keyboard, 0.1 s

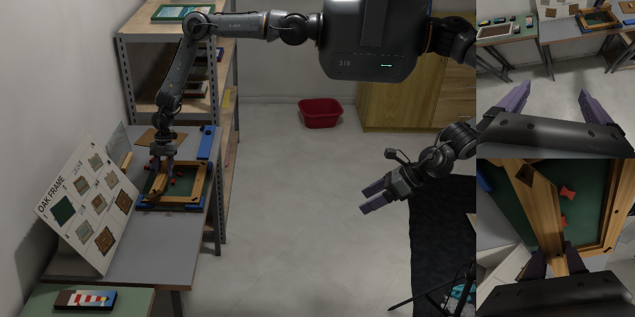R -309 991 1389, -4 94 -34, 99 0 -14, 37. L 339 790 959, -74 67 9, 31 22 92, 94. Base. Camera 1061, -1 56 83, 100 2 0

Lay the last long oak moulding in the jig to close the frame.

R> a12 r2 w12 q1 x10
